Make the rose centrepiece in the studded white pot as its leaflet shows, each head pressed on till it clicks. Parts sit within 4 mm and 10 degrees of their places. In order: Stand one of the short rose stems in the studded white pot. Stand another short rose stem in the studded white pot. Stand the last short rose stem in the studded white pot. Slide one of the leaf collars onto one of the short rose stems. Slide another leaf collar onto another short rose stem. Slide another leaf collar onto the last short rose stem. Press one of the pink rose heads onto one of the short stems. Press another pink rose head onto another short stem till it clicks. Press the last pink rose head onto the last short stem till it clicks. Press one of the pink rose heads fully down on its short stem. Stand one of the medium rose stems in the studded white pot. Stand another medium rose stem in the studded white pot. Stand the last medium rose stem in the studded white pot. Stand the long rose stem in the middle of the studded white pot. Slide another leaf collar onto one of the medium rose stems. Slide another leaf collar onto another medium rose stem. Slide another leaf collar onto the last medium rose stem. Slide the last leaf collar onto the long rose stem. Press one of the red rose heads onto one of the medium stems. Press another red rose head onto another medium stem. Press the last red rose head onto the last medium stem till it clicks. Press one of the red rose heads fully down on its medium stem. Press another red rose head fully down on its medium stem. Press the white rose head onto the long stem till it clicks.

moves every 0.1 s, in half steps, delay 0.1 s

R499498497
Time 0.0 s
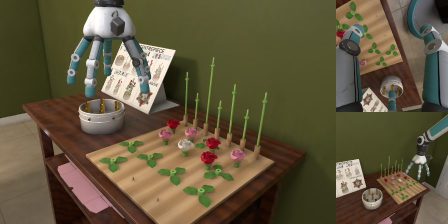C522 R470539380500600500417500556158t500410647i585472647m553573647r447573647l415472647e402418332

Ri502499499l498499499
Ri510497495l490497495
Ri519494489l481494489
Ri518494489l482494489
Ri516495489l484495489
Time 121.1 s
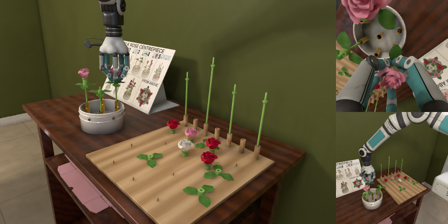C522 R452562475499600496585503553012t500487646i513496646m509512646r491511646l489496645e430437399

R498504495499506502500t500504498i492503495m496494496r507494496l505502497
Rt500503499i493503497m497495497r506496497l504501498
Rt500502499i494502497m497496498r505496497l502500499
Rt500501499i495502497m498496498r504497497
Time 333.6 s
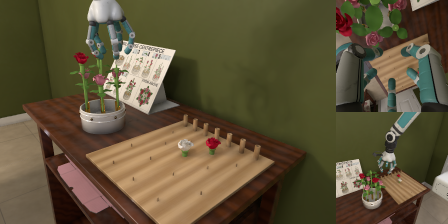C522 R461533441511598514586498449068t500458647i540487647m525534646r475534646l460487647e427397366

R597530464490460498500
R599532463490458498500
R601532463492458498500
R605534461492456498500
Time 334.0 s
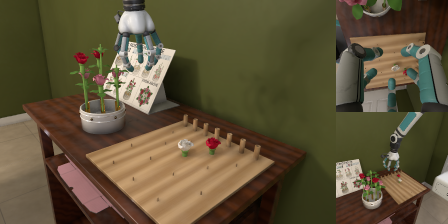C522 R485541432507599510598495482068t500458647i540487647m525534646r475534646l460487647e443405369

R609536461491454500500
R610540459493454501500
R609546461493456501500
R604556462493456501500
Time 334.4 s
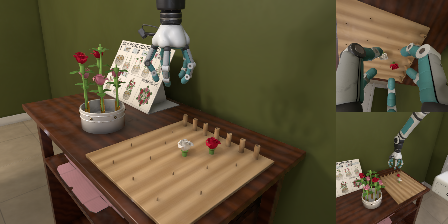C522 R510550424503600506599496517068t500458647i540487647m525534646r475534646l460487647e458417369

R598566464494458499500
R586580467496464500500
R574590470496470500500
R554594479497476501500
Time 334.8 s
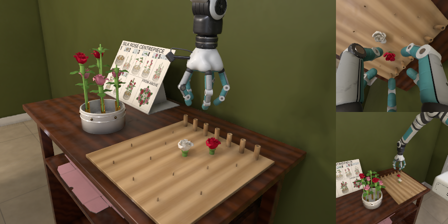C522 R528564417500600502590499543068t500458647i540487647m525534646r475534646l460487647e470431370

R533590487498484499500
R517570492
R505546498501498498500
R498520499
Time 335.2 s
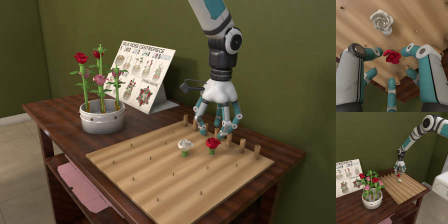C522 R537583414499600500584501554068t500458647i540487647m525534646r475534646l460487647e477450371

hold
hold
R500498500
hold
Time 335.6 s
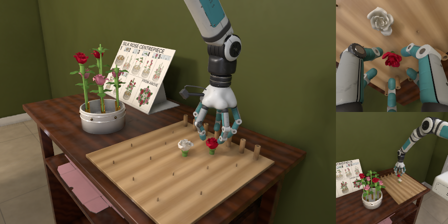C522 R537586414499600500584500554068t500458647i540487647m525534646r475534646l460487647e478453371

R499502497t500502500i497501500m499499500r501499500l502501500
R498514499t500505500i494502500m497496500r503496500l505502500
R499532502t500508500i491503500m495494500r505493500l508503500
R499546502t500510500i490503500m494492500r506492500l510503500
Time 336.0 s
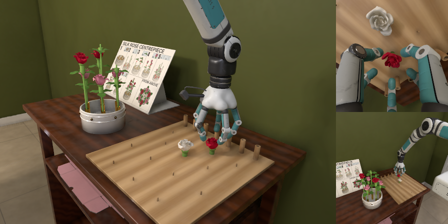C522 R537588414499600500584500554065t500460646i538488647m524532646r476532646l461488647e478454371

R498552499499500497500t500511500i489504500m493491500r507491500l511503500
R499546497t500511500i489504500m493491500r507491500l512504500
R499534497t500511500i489504499m493490500r507490500l512504499
R499516497t500511500i489504499m493490500r507490500l512504499
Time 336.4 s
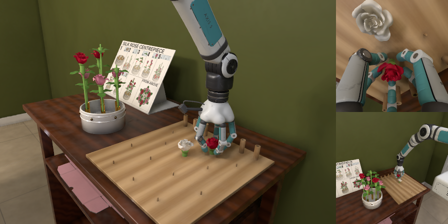C522 R537599415500600499584500554040t500473647i526492647m517523647r484523647l473491647e479463373

Rt500511500i489504500m493490500r507490500l511504500
Rt500505500i495502500m497495500r504495500l505502500
Rt500505500i495501500m497495500r504495500l505502500
Rt500506497i491502495m495493495r505493495l508502495
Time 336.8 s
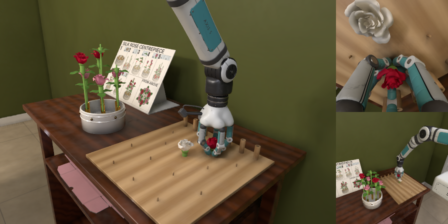C522 R537601415500600500584500554015t500485647i514496647m509512647r491512648l485496647e479465373

Rt500516490i477507484m486481485r514481484l522507485
Rt500524482i467511472m480473473r520472472l532510473
Rt500522484i470510475m482475476r518475476l529509477
Rt500523483i468510472m481474473r519473473l531509474
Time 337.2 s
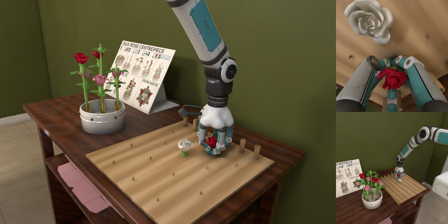C522 R537601415500600500584500554009t500488646i512496646m508510646r493510646l488496645e479465373

Rt500525481i465511469m479471469r521471469l533510471
Rt500526479i464512466m478470467r522469466l535510468
Rt500527479i464512465m478470466l536511467
Ri463512465r522469465
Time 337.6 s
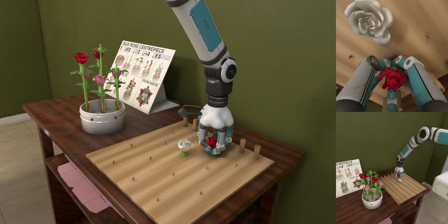C522 R537601415500600500584500554009t500488645i512496646m508510645r493510646l488497645e479465373

Rt500527479i463512464m477469465r523468464l536511466
R500498500
hold
R500498500
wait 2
R500484500
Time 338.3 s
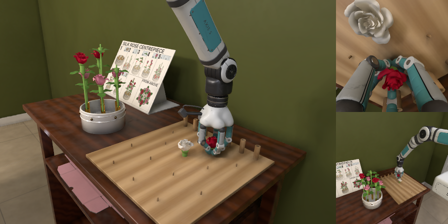C522 R537601415500600500584500554009t500488645i512496645m507510645r493510645l488497645e479466373

R500470500
R495456502
R485444504
R468426516502496501500
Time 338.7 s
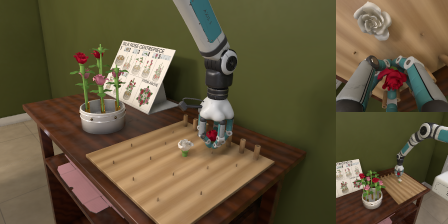C522 R537594415501600500584500554009t500488645i512497645m507510645r493510645l489497645e478460373

R447416528499492502500
R431414538499490502500
R420418544500488500500
R414424548500486500500
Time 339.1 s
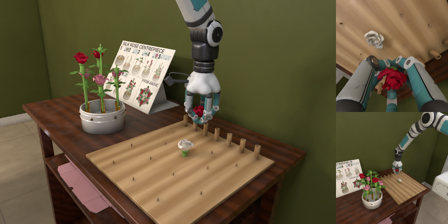C522 R524576423501600500580499559009t500488645i512497645m507510645r493510645l489497645e471443375

R410430551499486502500
R407434552499486502500
R407436552501486503500
R407438552501486503500
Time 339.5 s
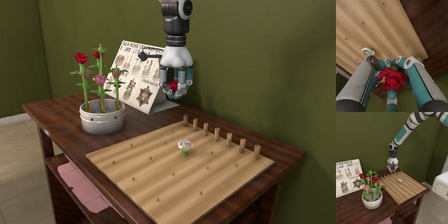C522 R504561434501600500574499568009t500488645i512497645m507510645r493510645l489497645e458427379

R407438552499486502500
R406438551499486502500
R405440553499486502500
R405444553501486503500
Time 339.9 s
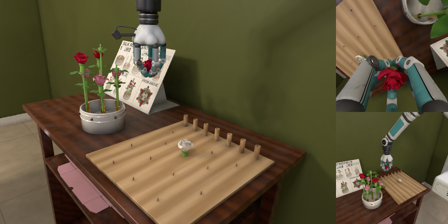C522 R483548446500600500566500575009t500488645i512497645m507510645r493510645l489497645e445418381

R407448553502486501500
R410460551500486500500
R420476544499488502500
R444498529501492503500
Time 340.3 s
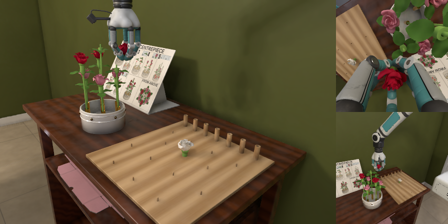C522 R462538459500600500557500582009t500488645i512497645m507510645r493510645l489497645e433413383

R471516515502496501500t500528478m478468464r523468463l536510467
R489514504
R496504498
hold
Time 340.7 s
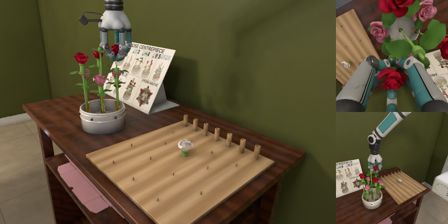C522 R457540462500600500555500584009t500488645i512497645m508510645r493510645l489496645e430415386

hold
hold
hold
hold
R500498496
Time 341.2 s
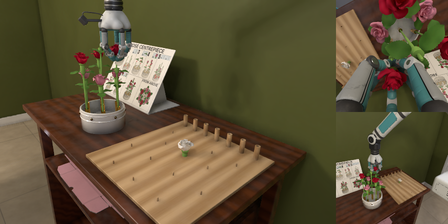C522 R456540462500600500555500584009t500488645i512497645m508510645r493510645l489496645e430415386

hold
hold
hold
hold
hold
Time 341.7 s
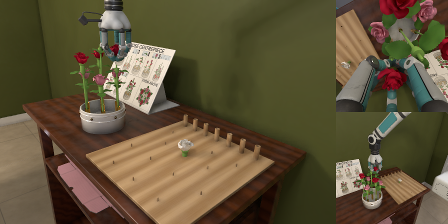C522 R456540462500600500555500584009t500488645i512497645m508510645r493510645l489496645e430415385

hold
hold
hold
hold
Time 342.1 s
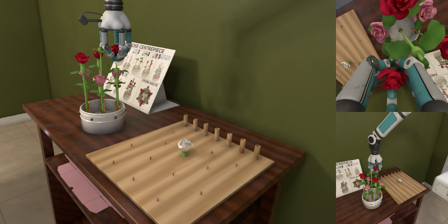C522 R456540462500600500555500584009t500488645i512497645m508510645r493510645l489496645e430415385

hold
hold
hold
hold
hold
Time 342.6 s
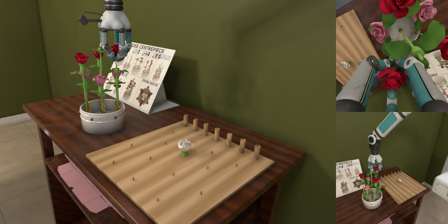C522 R456540462500600500555500584009t500488645i512497645m508510645r493510645l489496645e430415385

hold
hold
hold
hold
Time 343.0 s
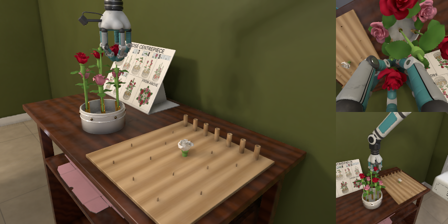C522 R456540462500600500555500584009t500488645i512497645m508510645r493510645l489496645e430415385

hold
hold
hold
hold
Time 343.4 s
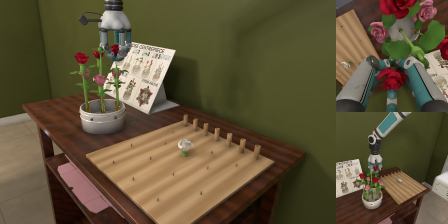C522 R456540462500600500555500584009t500488645i512497645m508510645r493510645l489496645e430415385

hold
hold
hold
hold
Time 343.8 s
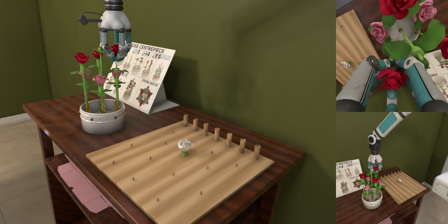C522 R456540462500600500555500584009t500488645i512497645m508510645r493510645l489496645e430415385

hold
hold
Ri462512463l535510468
hold
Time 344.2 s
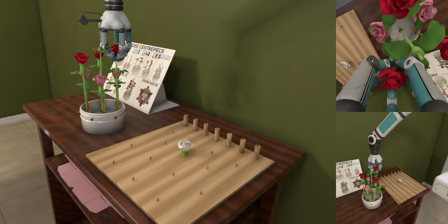C522 R456540462500600500555500584009t500488645i512497645m508510645r493510645l489496645e430415385

R502500496
R500510496
R500520496
R500522496
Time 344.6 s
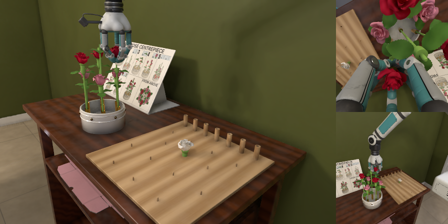C522 R456542462500600500555500584009t500488645i512496645m508510645r493510645l489496645e430415386

R500520496
R500518496
R500512496
R500506496
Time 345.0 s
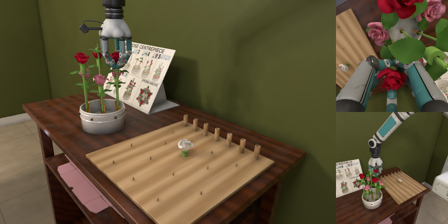C522 R457547462500600500555500584008t500488645i512497645m507510645r493510645l489496645e431418388

hold
hold
R500510496
R500514496
R498516495
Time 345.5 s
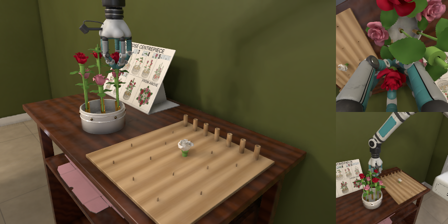C522 R457547462500600501555499584008t500488645i511497645m507510645r493510645l489496645e431418388

R498520495
Rm477469465l537512465
hold
hold
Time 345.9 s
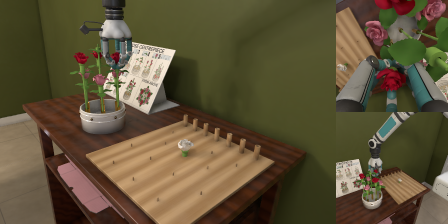C522 R457547462500600501555499584008t500488645i511497645m507510645r492509645l489496645e431418388

R498504490491500500500
R498494490487500500500
R500492496491500500500
hold
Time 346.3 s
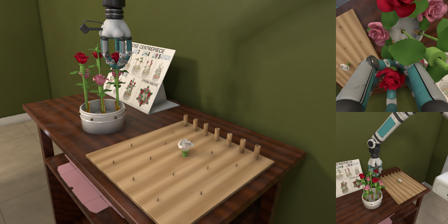C522 R457547462500600497555503583008t500488645i511497645m506510645r492509645l489496645e431419389

Ri463510464m479468465r525469464l537514464
hold
hold
R495500496497498501500
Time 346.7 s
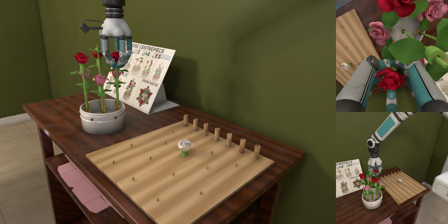C522 R457546462501600496555503584009t500488645i511498645m506510645r491509645l488496645e431419389

R494502493t500523483i468508473m482472473r522473472l532512472
R497502492502498505500t500518488i474506481m486477481r518479480l526510480
R499500493509498509500t500513492i481504488m491483488r514485487l518508487
Rt500508496i488502494m495490494r510491493l512505493
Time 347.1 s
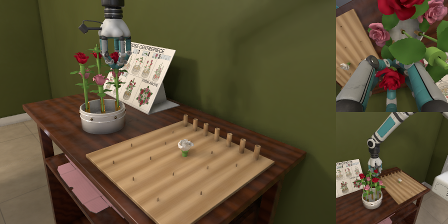C522 R456547461499600499554501584009t500487645i511497645m506510645r492510645l488496645e431417387

Rt500506497i491501496m497493496r507494495l509504495
Rt500504497i493501496m497495497r505495496l506503496
R499498497499500502500t500503498i494501497m498496498r504496497l505502497
Ri495501497m498497498r503497498l503502498
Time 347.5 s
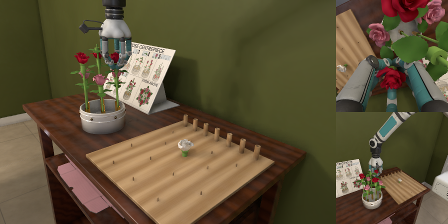C522 R456547461498600501553500585011t500486646i513496646m508511645r492511646l487496646e431417387

Rt500502499i496501498m499498499r502498499l503501499
Ri497500498m499499499r501499499l502501499
R501500498i498500499m499499500r501499500
R503500499t500501499
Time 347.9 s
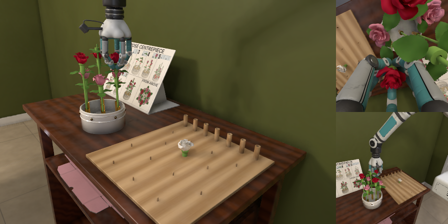C522 R456547461497600501553501585013t500486646i513496646m508511646r492511646l487496646e431417387

Rt500501500m500499500l501500500
hold
Ri498501500
Rr500499499
Ri499500499
Rt500501500m499500500r500499500l501500500
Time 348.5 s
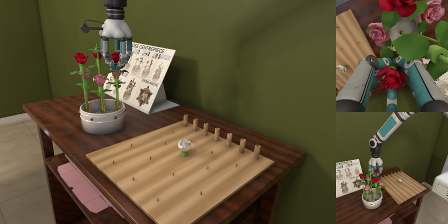C522 R456547461497600501553501585014t500485647i514496647m509512646r491512646l486495646e432418387

Rt500499500i500500499m500499500r501500500l499500500
Ri501500500m501500500r500501500
Rt500499500m501501500
Rt500499500i501499500r499501500l499500500
Rt500498500i502499500m501502500r499502500l498499500
hold
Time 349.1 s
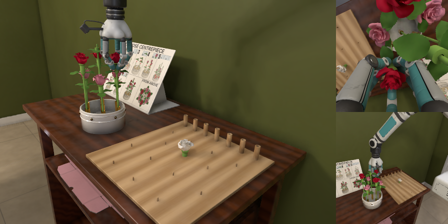C522 R456547461497600501553501584016t500484647i515495646m510513646r491513646l485495646e432418387

hold
Rr499501500
Ri501500500m500501500
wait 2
R503496495504500515500t500499500l499500500
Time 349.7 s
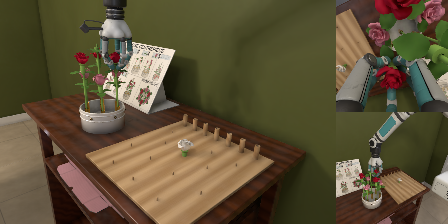C522 R456547461497600501553501584020t500482647i517495646m510514646r489515646l483494646e432418387

R505494494507500528500t500496500i504499500m503503500r498503500l496499500
R511494492508500526500t500493500i507497500m505506500r496506500l492498500
R510496493506500520500t500490500i510497500m506509500r494508500l490497500
R509496495502500514500t500489499i511496500m507510500r493510500l489496500
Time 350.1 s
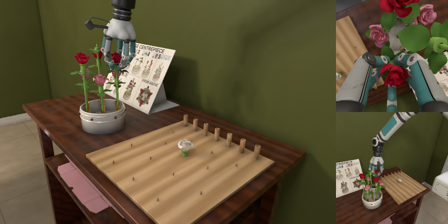C522 R457546461481598505553506585029t500477647i521493646m513518646r487518646l479493646e438419386

R510496498502500510500t500489500i511496501m507510501r493510501l489496501
R508496497503500508500t500489500i512496500m507510500r493510500l489496500
R507498494503500508500t500489500i512496500m507509500r493510500l488496500
R504498495502500505500t500489500i512496500m507509500r493510500l488496500
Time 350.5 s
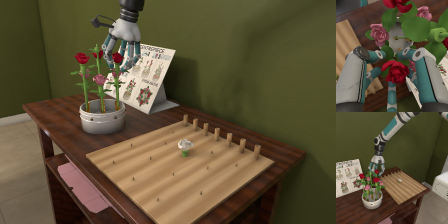C522 R459546461474596506552508585054t500465647i533489647m520528647r480528647l467489647e440420386

R504496495501500503500t500492500m505507500
R503490495501500503500r497504500
R501480494
R500470496r499501500
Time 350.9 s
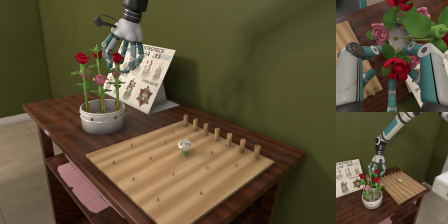C522 R460545460471595507552509585076t500454647i544486647m527537647r473537647l456486647e441420385

R501462498
R498458499
R498458499499500497500
R498464499
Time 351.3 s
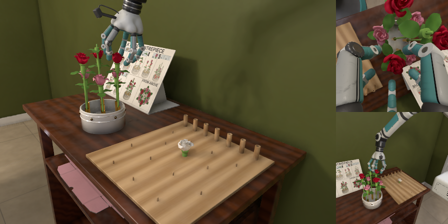C522 R460537460471595507552509585078t500453647i544485647m527538646r473538647l456485647e439415382

R499474497
R501486498
hold
hold
